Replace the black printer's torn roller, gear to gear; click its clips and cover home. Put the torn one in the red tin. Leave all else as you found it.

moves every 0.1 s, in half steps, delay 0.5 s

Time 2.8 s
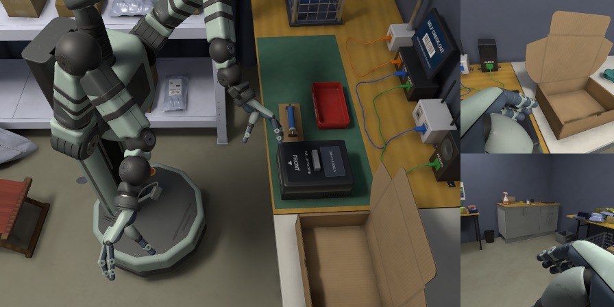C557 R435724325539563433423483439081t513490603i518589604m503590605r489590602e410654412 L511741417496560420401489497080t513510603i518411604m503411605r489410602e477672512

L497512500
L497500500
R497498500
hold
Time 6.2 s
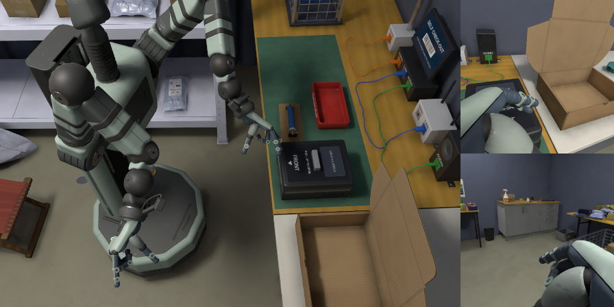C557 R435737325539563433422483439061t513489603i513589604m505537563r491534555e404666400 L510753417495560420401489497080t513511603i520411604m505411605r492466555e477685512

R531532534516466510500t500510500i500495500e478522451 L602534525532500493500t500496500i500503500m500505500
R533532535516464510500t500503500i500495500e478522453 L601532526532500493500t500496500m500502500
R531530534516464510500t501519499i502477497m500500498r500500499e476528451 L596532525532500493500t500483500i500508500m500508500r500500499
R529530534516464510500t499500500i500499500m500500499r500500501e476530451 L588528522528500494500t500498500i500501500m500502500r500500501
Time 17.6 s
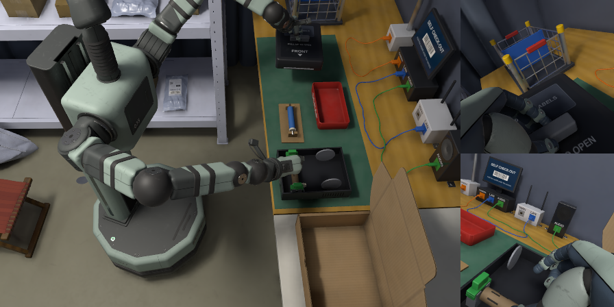C557 R536776424514583554598481505031t513509605i512569605m505537562r491534556e444716369 L552767556544590498497499400013t512475604i520450606m505450605r492463547e474692540

L497528500
L497514500
L497502497
hold
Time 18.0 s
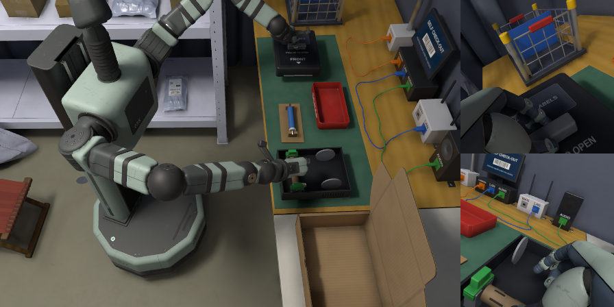C557 R540785426512584553599483504031t513509605i512569605m505537562r491534556e448722373 L552784562544590502503500400013t512475604i520450606m505449605r492463547e480701541

hold
hold
hold
hold
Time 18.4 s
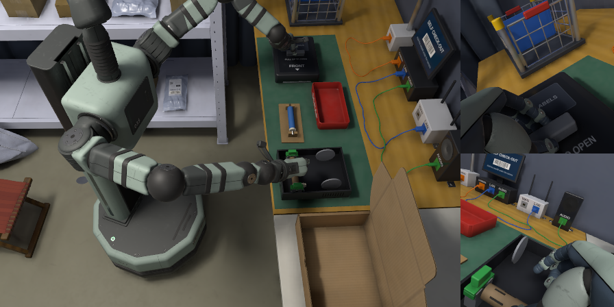C557 R540785426512584553598483504031t513509605i512569605m505537562r491534556e448722373 L552791562544590502503500400013t512475604i520450606m505449605r492463547e483705541

R497498497
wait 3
Lt502487496i499508497m500505498
L497496500t501496499i500503499m500502499
Lt500501500i500499500m500499500
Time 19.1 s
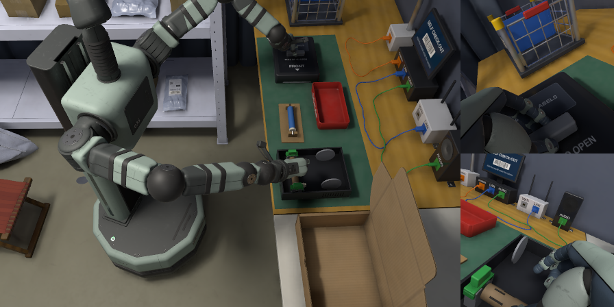C557 R540785426512584553598483504031t513509605i512569605m505537562r491534556e448722373 L552791562544590501503500400013t512475604i520450606m505449605r492463547e483705541

hold
R496498499 Li499499500m500499500
Lt500501500i500499500m500499500
L499496499t500503500i500497500m500497500
L499490499t500507500i500492500m500493500r500501502e499504504
L497472500t500509500i500489499m500490500r500502505e493494507
L497454500t500510500i500488499m500489500r500502505e487482504
L496448499t500508500i500490500m500490500r500501505e487476499
L496454499i500494500r500501504e489480497
L497470500t500501500e493488496
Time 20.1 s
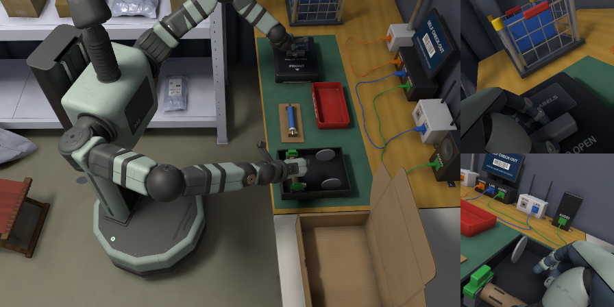C557 R540785426513584553598483504031t513509605i512569605m505537562r491534556e448722373 L552790562544590501503500400020t512479604i520446606m505446605r492463547e483705541

L497488500
Lr500500501
hold
hold
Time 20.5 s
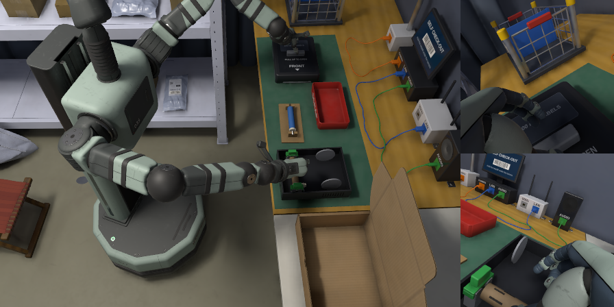C557 R540784426513584553598483504031t513509605i512569605m505537562r491534556e448722373 L552782562544590501503500400044t512490604i520433606m505433606r492466553e479700542

hold
L497496497
L496496496
L496496496
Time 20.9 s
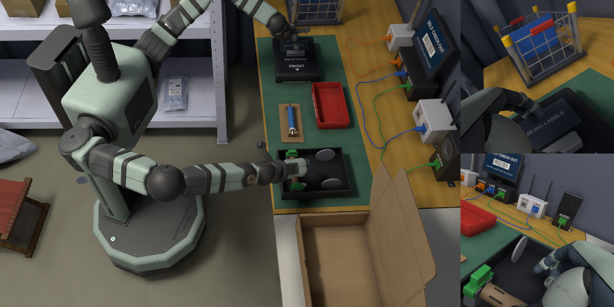C557 R540785426512584553598483504031t513509605i512569605m505537562r491534556e448722373 L552780562544590501503500400046t512490604i520431605m505431605r492466555e479699542

hold
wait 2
Lt501502500i500498500m500502499
Lt501507501i498492501m499514493
Lt500514500i495485500m499527478
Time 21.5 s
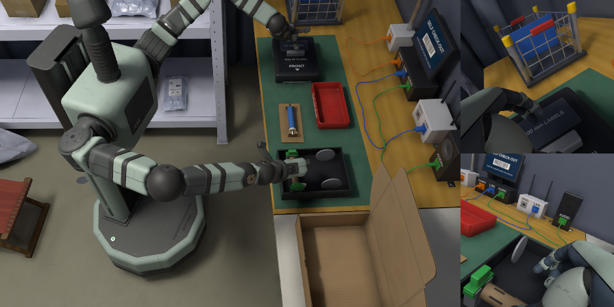C557 R540785426513584553598483504031t513509605i512569605m505537562r491534556e448722373 L552779561544590501503500400046t512490604i520431605m505431605r492466555e479699542

Lt500517499i494483498m500528464
Lt500514498m502517470
Li497494498m501505480
Lm500501492
Lm500500496
hold
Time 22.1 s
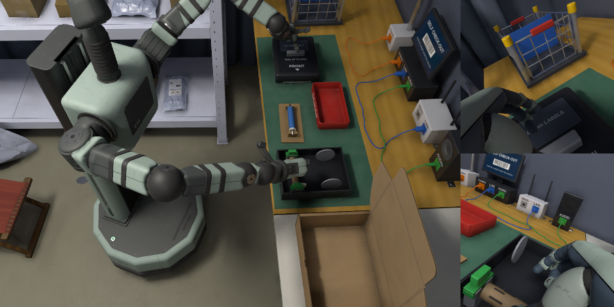C557 R540785426513584553598483504031t513509605i512569605m505537562r491534556e448722373 L552779561544590501503500400050t512500605i517419606m503453590r492466555e479699542

hold
hold
hold
hold
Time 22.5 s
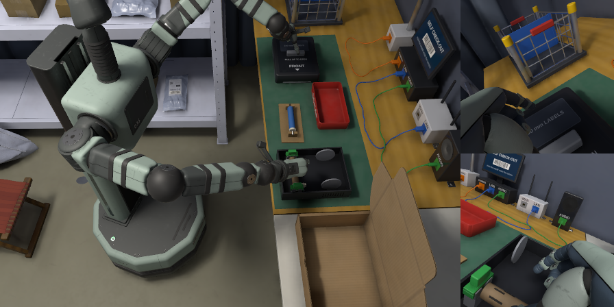C557 R540785426513584553598483504031t513509605i512569605m505537562r491534556e448722373 L552779561544590501503500400061t513511603i513411604m505463563r492466555e479699542

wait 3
L496480490499504499500t500492502i500509502
L494468477499508499500t500488502i500513502
L491472449499520499500t500486501i500514501
L488488421499530499500t500490500i500505500
L488496404499536499500t500498499i500504500
L487498400499538499500t500498500
L488498398497540497500t500497500i500504500m500500499
L487498400497540497500t500491500i500509500m500500498r500500498
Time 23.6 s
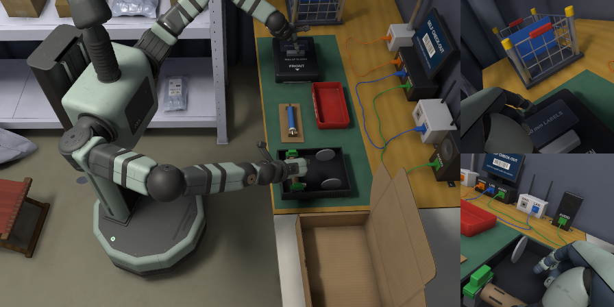C557 R540785426512584553598483504031t513509605i512569605m505537562r491534556e448722373 L552776559545589500500499400050t513504605i513419605m505463563r492466555e477697542

L487498400497538497500t500501500i500501500m500500499r500499500
L487498400497538497500t500502500i500497500m500500501r500500501
L487498400499540499500m500500501r500500501
L487498400499540499500i500498500e508500486
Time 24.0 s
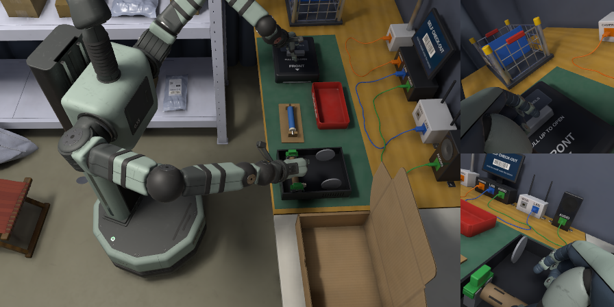C557 R540785426513584553598483504031t513509605i512569605m505537562r491534556e448722373 L550775541544589488476499403038t513496604i513426605m505463563r492466555e474693541

L488498398497540497500
L488498401497538497500
L488498401497538497500
L488498398499540499500
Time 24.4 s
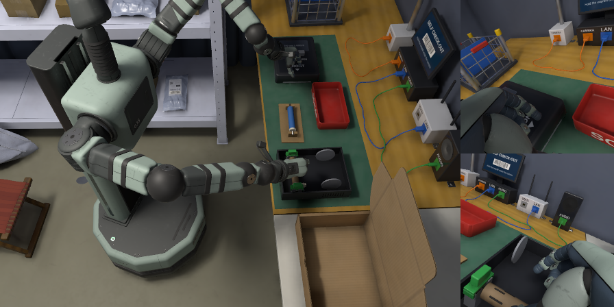C557 R540785426512584553598483504031t513509605i512569605m505537562r491534556e448722373 L547775519541588475450498413034t513493605i513429605m505463562r492466555e474690538

L488498398497540497500
L488498398496538499500
L488498398496538499500
L489498400497540497500
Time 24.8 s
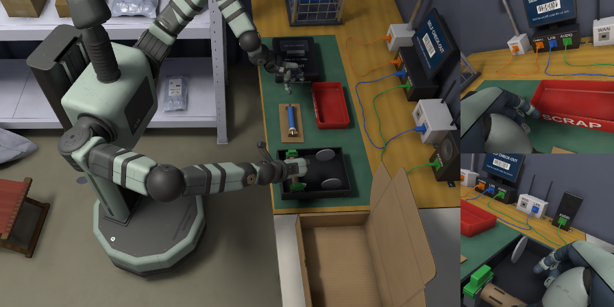C557 R540785426513584553598483504031t513509605i512569605m505537562r491534556e448722373 L545775496532587462426498433036t513494605i513427605m505463562r492466556e476690533

L489498402497538497500
L488498401497538497500
L488504404499536499500
L491514412499534499500
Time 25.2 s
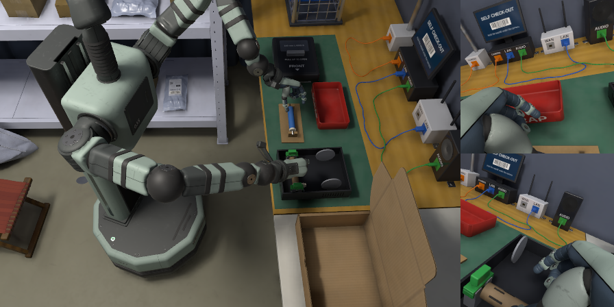C557 R540785426513584553598483504031t513509605i512569605m505537562r491534556e448722373 L543775477523586454412498453036t513494605i513427605m505463562r492466556e478690529

L493528445499522499500
L496538479
L497526497
hold
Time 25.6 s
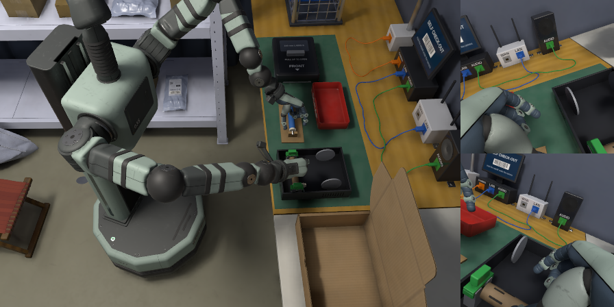C557 R540785426513584553598483504031t513509605i512569605m505537562r491534556e448722373 L541775456510585448402500479036t513494605i513427605m505463562r492466556e481692522

hold
L499498501
hold
hold
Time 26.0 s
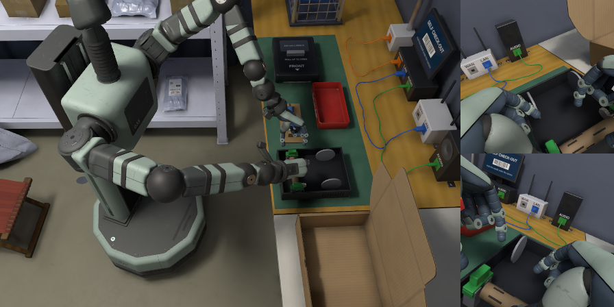C557 R540785426512584553598483504031t513509605i512569605m505537562r491534556e448722373 L539781443502585447400500496036t513494605i513427605m505463562r492466556e486697515

L499500501
L500500503
hold
hold
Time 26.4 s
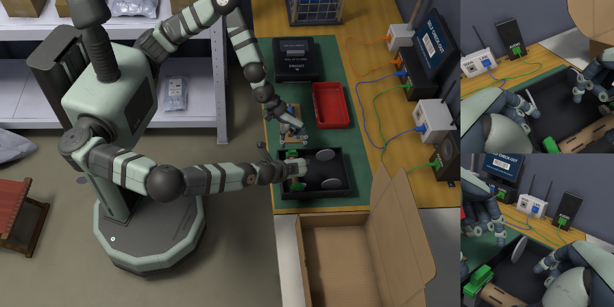C557 R540784426513584553598483504031t513509605i512569605m505537562r491534556e448722373 L539782443503585447400500496036t513494605i513427605m505463562r492466556e486697515

hold
R499508501t500502500i500497500 L497506500t500497500i500503500
R499520501t500504500i500495500 L497516500500502500500t500496500i500505500
R500530500500498500500i500495500 L499524499t500496500
R501534499t500504500i500495500 L499526499t500496500i500505500
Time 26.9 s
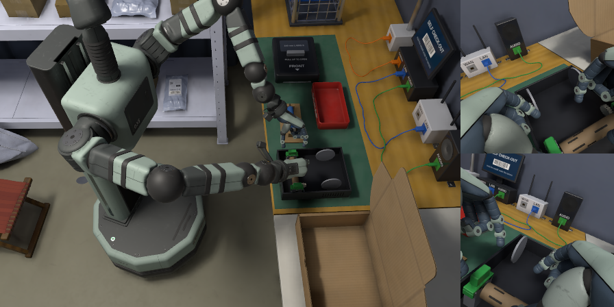C557 R540785426513584553598483504031t513509605i512569605m505537562r491534556e448722373 L540782443503585447400500496036t513494605i513427605m505463562r492466556e486697515

R500534500t500504500i500495500 L497526500t500496500i500505500
R499528501501500499500t500504500i500495500 L497522500t500496500i500505500
R497522500t500505500i500495500 L497516500t500496500i500505500
R497516500t500505500i500495500 L497512500t500496500i500505500
R497508500t500506500i500494500 L497508500t500496500i500505500
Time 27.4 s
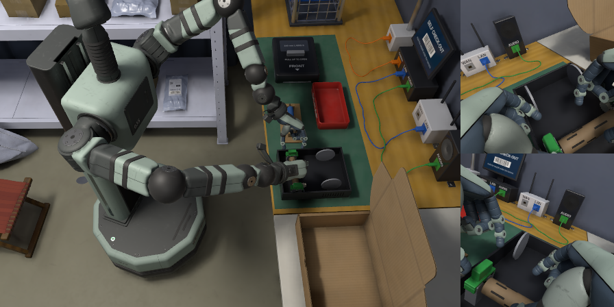C557 R540788426512584553598483504026t513512605i512565605m505537562r491534556e449724374 L540785443502585447400500496031t513491605i513431605m505463562r492466556e487699514

Rt500506500i500494500 Lt500495500i500506500
Rt499506500i500494500 Lt500495500i500506500
Rt500501500i501494500 Lt499495500i500506500
Rt500509498i501492498r500500499 Lt500495500i500501500
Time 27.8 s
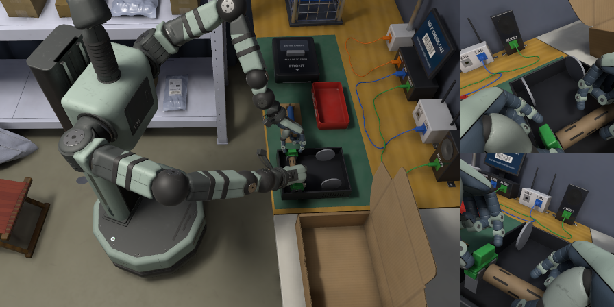C557 R540795426512583554598482505019t513517605i513560605m505537562r491534556e450729374 L540790443502585447400500496023t513487605i513437605m505463562r492466556e489702513

Rt502522492i503480491m500500498r500500497 Lt500492498i501509497
Rt504534484i506470483m500500497 Lt502479493i504522491m500500498r500500498
Rt505536482i507468481 Lt503467486i506534484m500500497
Rm500500497r500500498 Lt503464484i506536481r500500497
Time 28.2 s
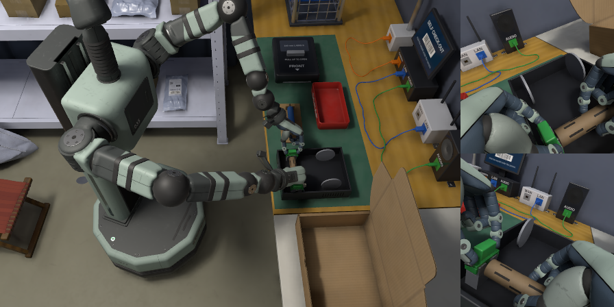C557 R540796426512583554598482505011t513522605i513554606m505537562r491534556e450730374 L540791443502585447400500496015t513481605i513443606m505463562r492466556e489703513

Rr500500498 Lt503464484m500500497
Rm500500497r500500498 Lr500500498
Rr500500498 Lm500500497r500500498
L496496499r500500498e504508504
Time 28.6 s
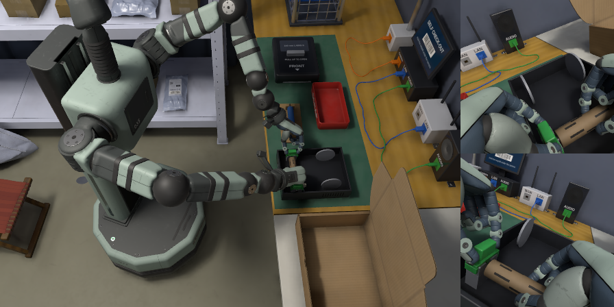C557 R540796426512583554598482505008t513524605i513552605m505537561r491534554e450730374 L540791443502585447400500496014t513480605i513443606m505463562r492466555e489703513

Rm500500498r500501498 L494496497e503506503
Lm500500498r500500498
hold
Rm500500498r500501498
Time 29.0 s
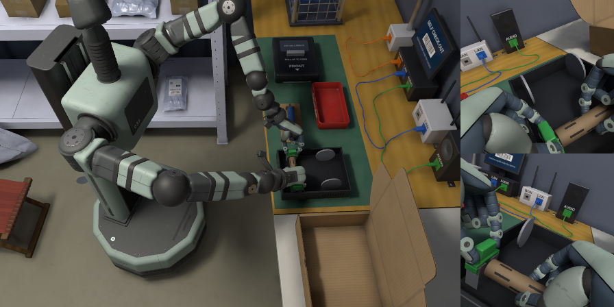C557 R540796426512583554598482505008t513524605i513552605m505537557r491534551e450730374 L540791443502585447400500496014t513480605i513444606m505463558r492466552e489703513

Lm500500498r500499498
R497500500
R497506500
R497510500 L496492499
R497514500 L496488499m500499499r500499499
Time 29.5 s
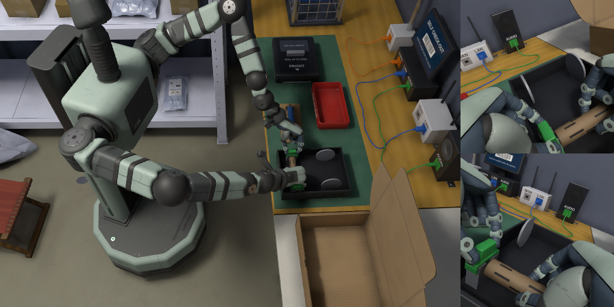C557 R540796426512583554598483505008t513524605i513552605m505537554r491535548e450729374 L540791443502585447400500496014t513480605i513443606m505463555r492466549e490703514

R497516500 L497484497
R496516499 L497482497
R496516499 L497478497
R496516499 L499476499
L499486501
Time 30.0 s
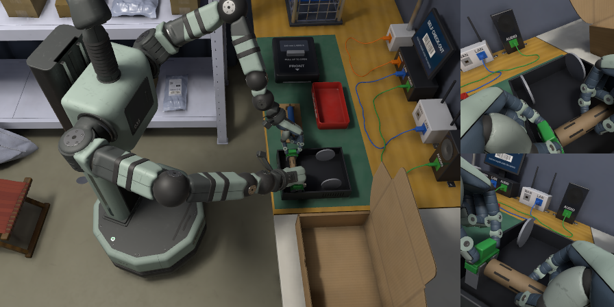C557 R540796426513583554598482505008t514524605i513551605m505537554r491536547e450730374 L539791443502585447400500496014t513479605i513443606m505463553r492465547e490703514

L501496501
L500494500
L500492500
hold
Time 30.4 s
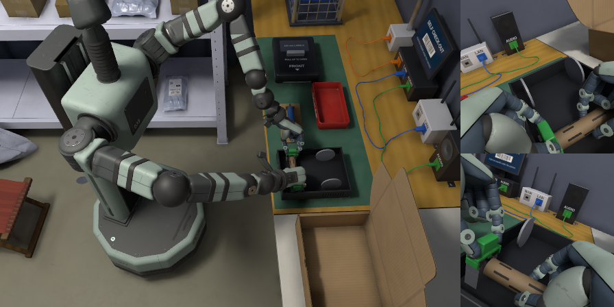C557 R540797426513583554598481505008t514524605i513551605m505537553r491536547e450730374 L539788443502585447400501496014t513479605i513443606m505462552r492464546e489702514

hold
hold
hold
hold
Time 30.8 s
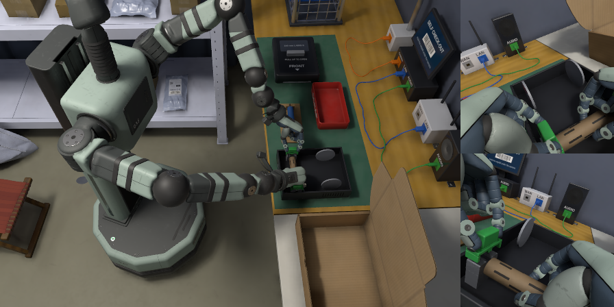C557 R540797426513583554598481505008t514524604i513551605m505537553r491536547e451731375 L539787443502585447400500497014t513479605i513443606m505462552r492464546e488701514

L501500501
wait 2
L500500500
hold
R497514500t502528489i504476489 L501498499t503468486i506534483
R497510500t500510497i501491497 L508490489t502473490i505529487
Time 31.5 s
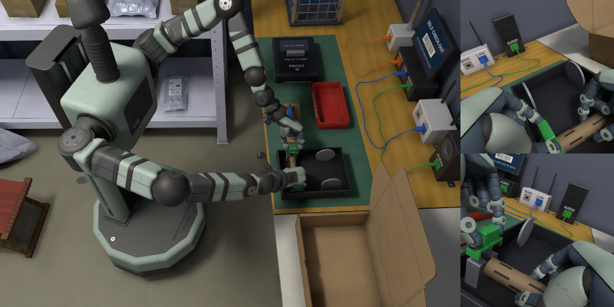C557 R540797426513583554598481505008t514524604i513551605m505537553r491536547e451731375 L539787443502585447400500496014t513479605i513443606m505462552r492464546e488701514

R497506500t500499500i499500500 L520480474t502477492i504526490
R497504500i500501500 L541484450t501480493i504523491
R496500499 L558492430t501482494i504521492
R494496500t500500499i500501500 L563502419t500483495i503520493
Rt500498500i500502500e500508497 L559508423t501484495i503518494
R497494500t500493500i500507500m500500502r500499502 L541530445t500484496i502517495
R497492500t499491500i500511500r500499504 L524548467i503516495
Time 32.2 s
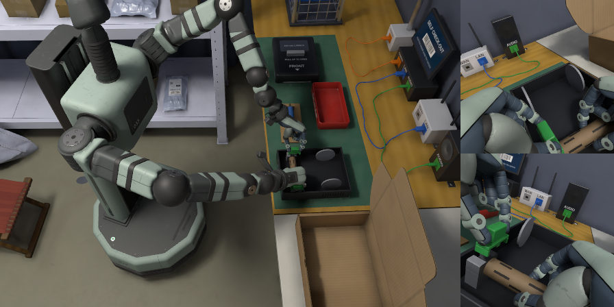C557 R540797426513583554598482505010t514523605i513552605m505537553r491536547e451731375 L541785441502585447400500496014t514479605i512443606m505462552r492464546e488700512

R499476501t499491500i499512500m500499506r500499504 L510556487t501485496i502516495
R497460500t499491500i499512500m500499506r500499505 L503550500
R501438487499500504500t500492500i500513500m500500505r500499504 L494540503
R503430472499500510500t500495500i500513500m500500503r500500503 L492528500i502515495
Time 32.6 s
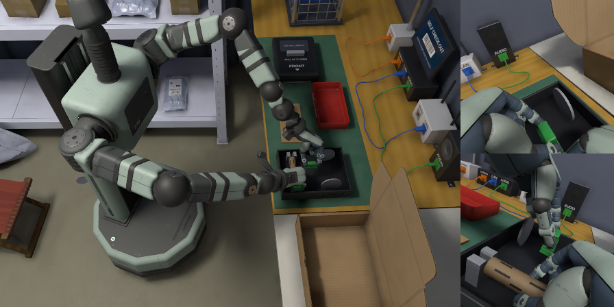C557 R540797426512583554598482505012t514521604i513554605m505537553r491536547e450730374 L554785426502585447400500497015t513481605i512444606m505462552r492464546e491707497

R507442450500500514500i501514499r500500502
R505470432499500521500i501512499m500500501 L494506500t501486497
R504490436499500521500i500499500
R503496455499500516500i500495501
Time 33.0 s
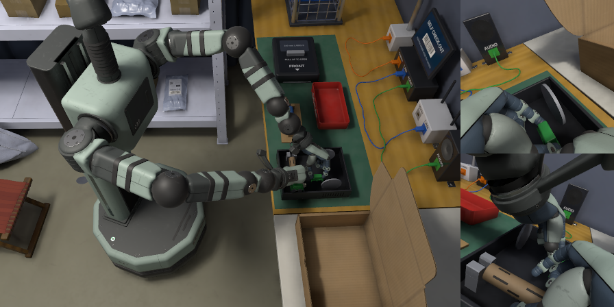C557 R540793426512583554598483505027t513511605i512565605m505536559r492534552e449728373 L559795421502585447400500496015t513481605i513444606m505462552r492464546e493717491

R500498477i500494500
R500498492
R499498499500500500500
hold
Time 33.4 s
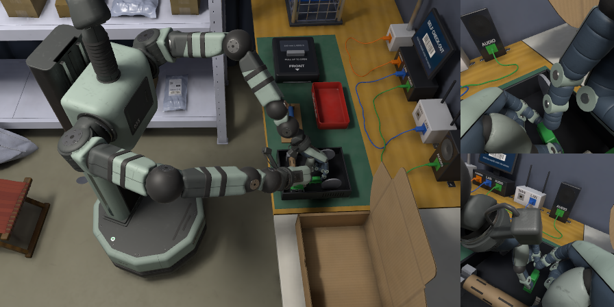C557 R541783416504585553600493505039t513506605i513579605m505536562r492534555e448721373 L558798421502585447400501497015t513481605i513443606m505462552r492464546e493719491

Li502514496
L496504501t500491498i501508498m500501502r500500502
Lt499501500i500496500m500502506r500501504
L496502501t499509500i500487500m500500507r500503506
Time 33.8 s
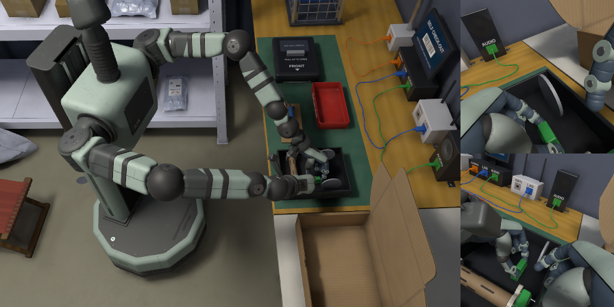C557 R541782410498585553600500505036t513506605i513573605m505536562r492534555e448722374 L558798421502585447400501497015t514481605i513444605m505462552r492464546e493719491

Lt499510500i500486500m500499506r500502506
Lt499511500i500487500m500500505r500500505
Lt499508500i500496500r500500503
Lt499505499
Lt499501500
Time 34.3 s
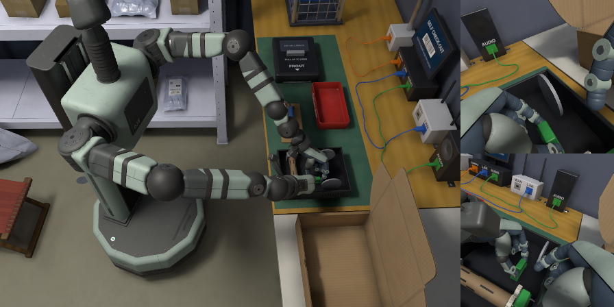C557 R541782410498585553600500505036t513506605i513573605m505536562r492534555e448722374 L558798421502585447400501497015t514482605i513443605m505464556r492465549e493719491

L499496501t500498500
L499492501t500497500
L499474501
L494456503
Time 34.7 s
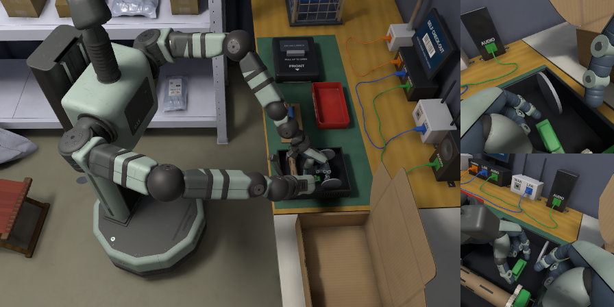C557 R541782410497585553600500505036t513506605i513573605m505536562r492534555e448722374 L558799421502585447400500497034t513494605i513429605m505464562r492466555e493719491

L476442507500500494500t500499500
L455440514500498489500
L432458523500498483500
L422482527501500482500
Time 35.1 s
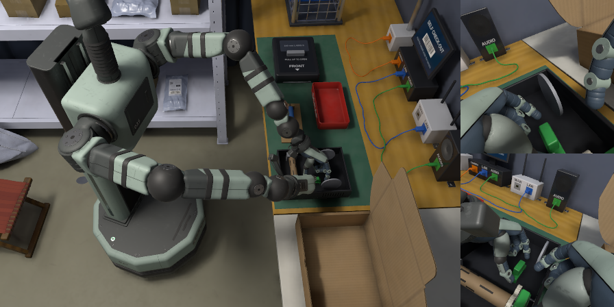C557 R541782410498585553600500505036t513506605i513573605m505536562r492534555e448721374 L558798421502585447400500497033t513492604i513430605m505464562r492467555e493719491

L434496524503500483500
L452500517501500487500
L473500507
hold
